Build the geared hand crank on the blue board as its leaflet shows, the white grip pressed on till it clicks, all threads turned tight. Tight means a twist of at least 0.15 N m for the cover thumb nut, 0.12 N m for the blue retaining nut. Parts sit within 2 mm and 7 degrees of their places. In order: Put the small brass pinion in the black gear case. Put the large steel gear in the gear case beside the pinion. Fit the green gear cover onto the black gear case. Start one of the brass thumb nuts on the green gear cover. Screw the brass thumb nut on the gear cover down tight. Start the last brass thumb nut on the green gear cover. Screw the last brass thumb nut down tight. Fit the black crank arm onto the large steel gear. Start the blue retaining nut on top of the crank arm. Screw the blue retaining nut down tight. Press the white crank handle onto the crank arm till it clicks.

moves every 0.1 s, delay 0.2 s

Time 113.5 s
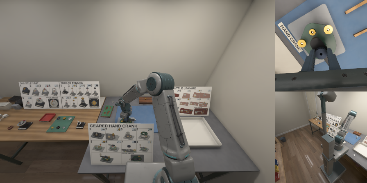C539 R478679369500600500547500588027e525556330

R500500501500562501500
R500500501501562501500
R500499501501563500500
R500499501500563500500
R500499501500563501500
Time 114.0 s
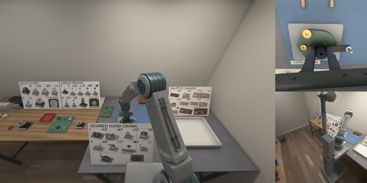C539 R478679369500600500600500500027e515554325

R500499501501562501500
R500499501501562500500
R500499501501563500500
R500499501501563501500
R500499501501563501500e483502489
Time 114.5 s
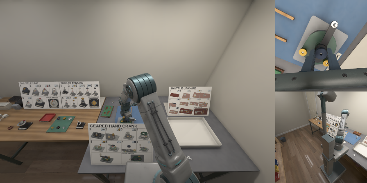C539 R478679369500600499547499412027e505553319

R500499501501562500500
R500499501501562500500
R500499501501559500500
R500498501501539500500
R500498501500517500500
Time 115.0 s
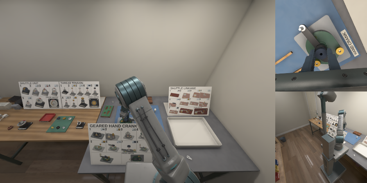C539 R478679369500600499436499423027e493555312

hold
hold
R500499501501499500510
R500499501501499500508
R500499500
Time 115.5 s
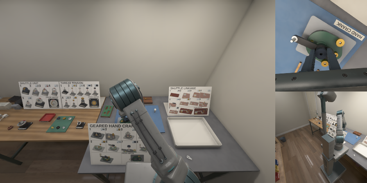C539 R478679369500600499419500442027e491556311

hold
R500500500500495500500
R500500499500475500500
R500500499500453500500
R501500500500440499500
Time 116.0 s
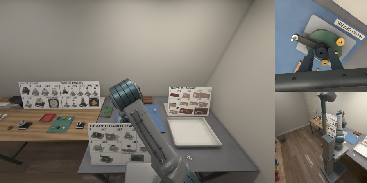C539 R478679370500600500422500438035e493555312

R501500500500438499500
R500500500500438499500e523497514
R500500500499438500500
R501500501499437500500
R500500500500437500500
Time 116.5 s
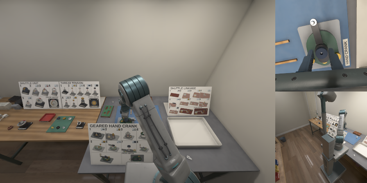C539 R478679370500600500512500401035e503553318

R500500499500437500500
R500500499500438499500
R501500500500438499500
R500500500500438499500
R501500500500438500500
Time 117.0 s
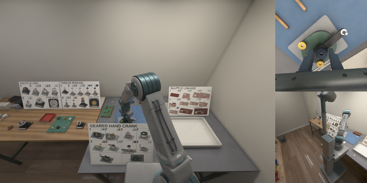C539 R478679370500600500593500464035e512553323

R500500500500437500500
R500500500499437499500
R500500499500437499500
R500500500500438499500
R501500499500438499500e523509513
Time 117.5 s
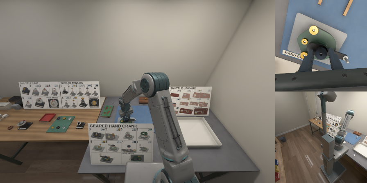C539 R478679370500600500582500557035e520555328

R500500500500438499500
R500501500499438500500
R500500500499437500500
R500500499500437500500
R501500499500437500500
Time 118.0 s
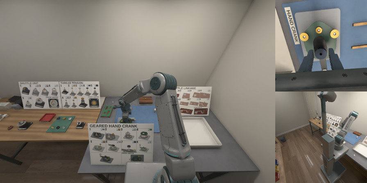C539 R478679370500600500490500599035e531559334

R500501499500438499500
R500500500500438499500
R500500500500437500500
R500500500499437500500e520518511
R500500500500437500500
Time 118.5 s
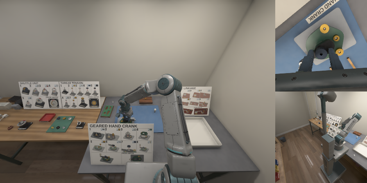C539 R478679369500600500404500528035e542567340

R500500500500438499500
R500500499500442499500e514517509
R500500499500461500500
hold
R500500500500497500500
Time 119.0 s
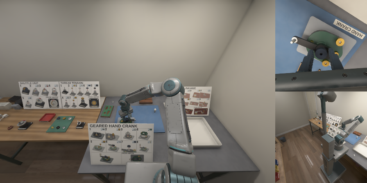C539 R478679369500600500427500431035e550575345

hold
hold
R501500500500500500465
hold
hold
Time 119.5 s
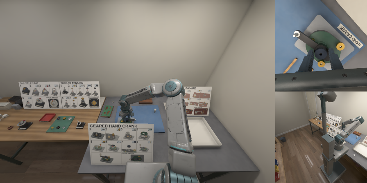C539 R478679369500600500432500427035e550575345

hold
R500500499500513500500
R500500500500537500500
R500500500500555501500
R500500500500562501500
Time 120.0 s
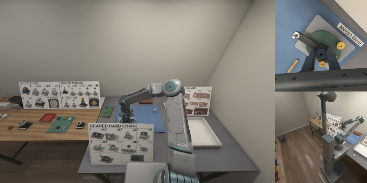C539 R477679369500600500419500442027e548574344

R500499500500563500500
R500499500500564500500
R500499500501564500500e484485490
R500499500501564500500
R501499500501563501500
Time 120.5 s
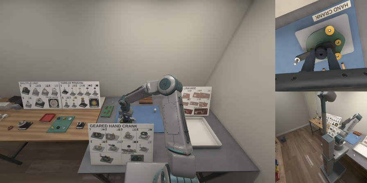C539 R478679369500600500411500545027e540565339

R501499500501563501500
R501499500501563501500
R501498500500564500500
R501498500500564500500
R501498500500563500500
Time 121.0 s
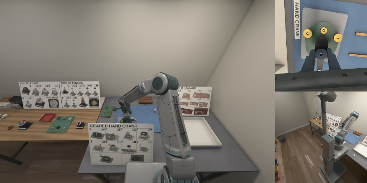C539 R478679369500600500498500600027e530559334

R501498500501563500500
R501498500501563500500
R501498500500563501500
R501498500500563501500
R501497500500563500500
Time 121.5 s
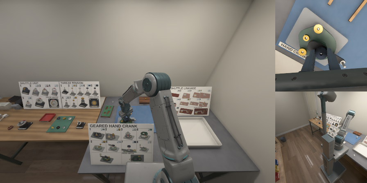C539 R478679369500600500588500548027e520555327

R500497500500564500500
R500497500501564500500
R500497500501563500500e483497489
R500497500501563501500
R500497500500563501500
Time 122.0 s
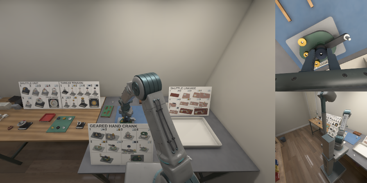C539 R478679369501600500588499453027e511553323

R500497500500563501500
R500497500501563501500
R500497500501563500500
R500497500500563500500
R500497500500563500500
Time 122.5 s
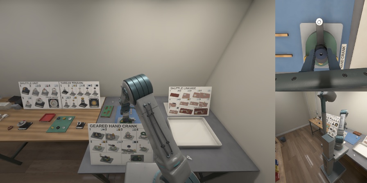C539 R478680369500600499489499401027e500554316

R500497500501563501500
R500497501501550501500
R500496501500527500500
R500496501500508500500
hold
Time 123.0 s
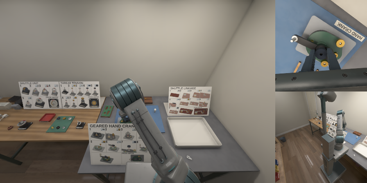C539 R478680369500600500417500444027e492555312

hold
R500496501501500500510
R500496501501500500508
R501498499500499500500
hold
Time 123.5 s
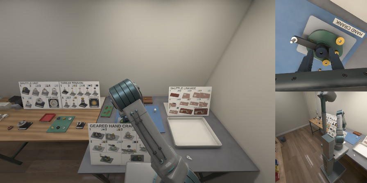C539 R478679370500600500415500447037e491556311

R501502499500495500500
R500501499500476500500
R500500499500454499500
R500500500500440499500
R500500500500437500500
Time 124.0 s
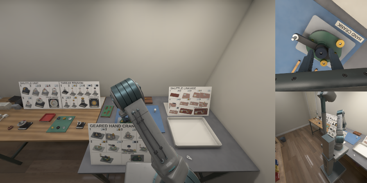C539 R478679369500600500428500430035e493555312

R500500500499437500500e524497514
R501500500500438499500
R501500500500438499500
R500500500500437500500
R500500500499437500500
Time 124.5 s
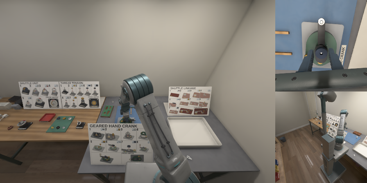C539 R478679369501600500537500407035e504553318

R501500500500437500500
R500500500500438499500
R500500500500438499500e522503513
R500500500500438499500
R501501500500437500500
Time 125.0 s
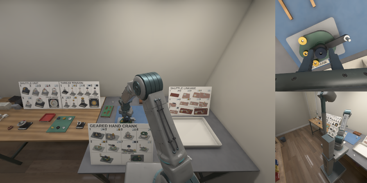C539 R478679370501600500599499489035e514553324

R500501499499437500500
R500500500499437499500
R500500500500438499500
R501500500500438499500
R500500499500437500500
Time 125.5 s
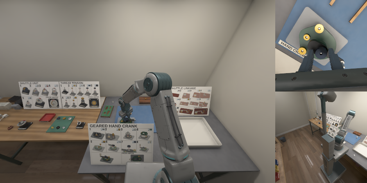C539 R478679369500600500565500576035e523556329

R500500500500437500500
R500501500500437500500
R500501500500438499500e522514513
R500501500500438499500
R500500500500438499500
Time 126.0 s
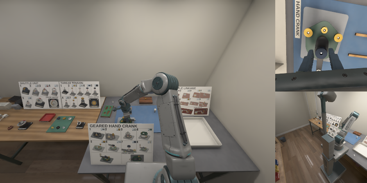C539 R478679369500600500453500589035e535561336

R500500500500437500500
R500500499499437500500
R501501500499437499500
R500501500500437499500
R500501499500437500500e517518510
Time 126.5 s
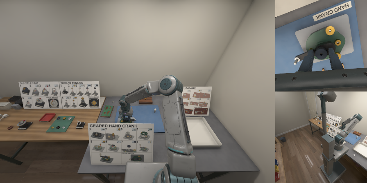C539 R478679369500600500400500501035e544569341

R500500499500441500500
R501500500500462500500
R499500500500484500500
hold
hold
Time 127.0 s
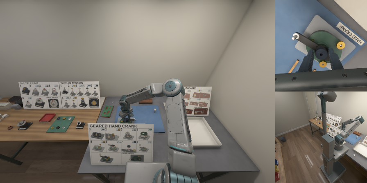C539 R478679369500600500428500431035e549575344

R501500500
hold
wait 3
R501499500500500500465
hold
hold
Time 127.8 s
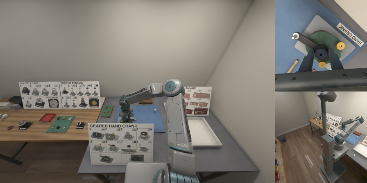C539 R478679369500600500428500431035e549575345

hold
R500500499500512500500
R500500500500535500500
R500499500500553500500e488487494
R500499500500560500500
R501499500500561501500
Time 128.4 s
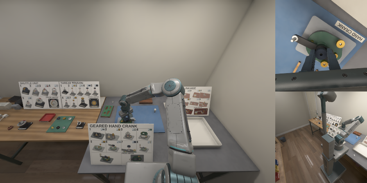C539 R478679369500600500411500455027e547572343

R501499500501562500500
R501499500501562500500
R501499500500561500500
R501499500500561500500
R502499500501561500500e484487489
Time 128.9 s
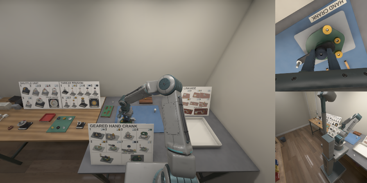C539 R478679369500600500411500546027e540565339

R502498500501561500500
R502498500501561501500
R502498500500562500500
R502498500500562500500
R502498499500561500500
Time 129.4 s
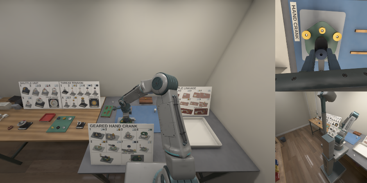C539 R478679369499600500506500600027e529558333

R502498499500561500500
R502498499500561500500
R502498499500562500500
R502497499500561500500
R501497499500561500500
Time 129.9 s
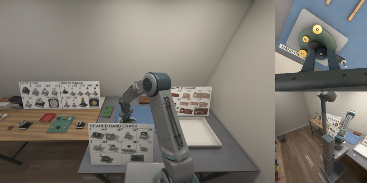C539 R478680369500600500590500544027e519555327

R501497499500561501500
R501497499500562501500
R501497499500561501500
R501497499500561500500e484498489
R501497499500561500500
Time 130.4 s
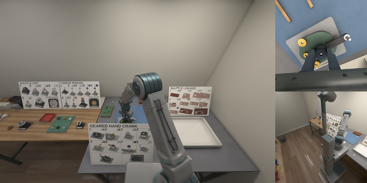C539 R478680369500600500588500453027e511553322

R501497499500561501500
R500497500500561501500
R500497500500561500500
R500497500500561500500
R500497500501562500500
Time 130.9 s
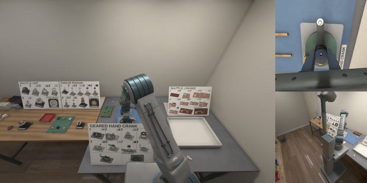C539 R478680369500600499503499400027e502554317

R500497500501550500500
R501497500500527500500
R501498500
R501498500500501500500
hold
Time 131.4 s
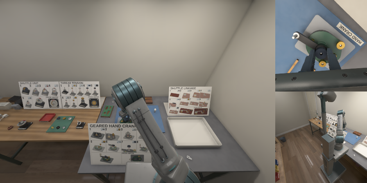C539 R478679369500600499426500433027e494555312

R501498500500501500511
hold
hold
hold
R500499499
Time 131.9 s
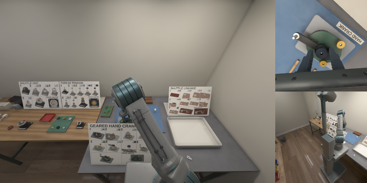C539 R478679370500600500425500433038e493555312

R501490500500499500500
R505481502500498500500
R519478509500494500500
R535483517500490500500
R547490523500487500500
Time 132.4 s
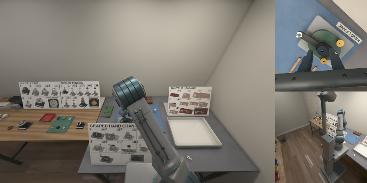C539 R479674370500600500427500432038e495553311

R550496524500486500500
R550500524500485500500
R550501524500485499500
R551502524500486499500
R550503524500486500500
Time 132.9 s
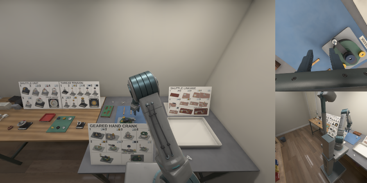C539 R504671383500600500447500415038e510551319

R551504524500486500500e533507521
R551504525500485500500
R550504524500485500500
R549506524500486500500
R547509522501487499500
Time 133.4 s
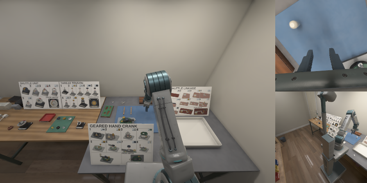C539 R529673395500600499469499405038e525555329

R542513520501488499500
R528516513500492500500
R514516507500496500500
R503511502
hold
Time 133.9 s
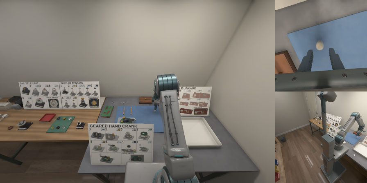C539 R546678403500600499485499401038e535562336

hold
hold
R500511500
R500522501
R500526501
R501521501
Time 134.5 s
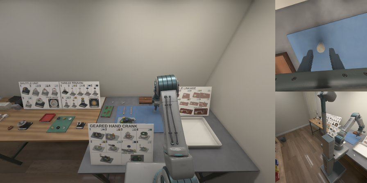C539 R546683404500600500486500401038e536566340

R500511499
R500505499
hold
R500500500
hold
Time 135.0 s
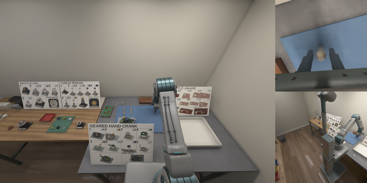C539 R546690404500600500486500401038e536569342

R500499500500499500462
hold
hold
R500500500
R500493500
R500481500
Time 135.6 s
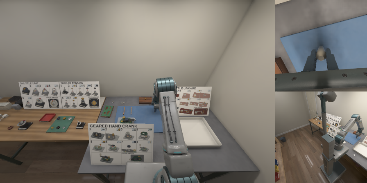C539 R546690404500600500487500401021e536569342

R497466498
R492454494
R482451488500498500500
R470456480500496500500
R459468474500495500500
